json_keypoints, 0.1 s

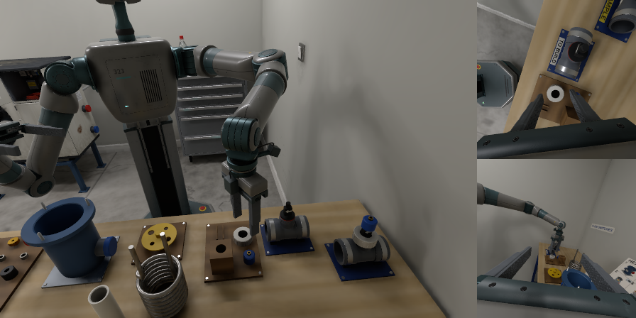R 426 -287 292, 53 84 -7, 84 -52 14, 128. L 734 157 77, 0 1 -100, 99 17 0, 68. Base. Camera 1167 -31 568, -78 32 -53, 41 91 -5
{"right": {"points": [362.6, -388.0, 300.3, 364.1, -248.3, 281.9, 488.9, -325.4, 302.0]}, "left": {"points": [734.1, 156.6, 196.8, 777.6, 164.9, 77.0, 691.3, 149.8, 76.6]}, "base": [0.0, 0.0, 0.000]}

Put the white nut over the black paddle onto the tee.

{"right": {"points": [362.5, -387.9, 300.4, 364.0, -248.1, 281.9, 488.8, -325.2, 302.0]}, "left": {"points": [730.8, 149.7, 190.0, 773.2, 162.1, 70.1, 689.2, 137.1, 69.9]}}
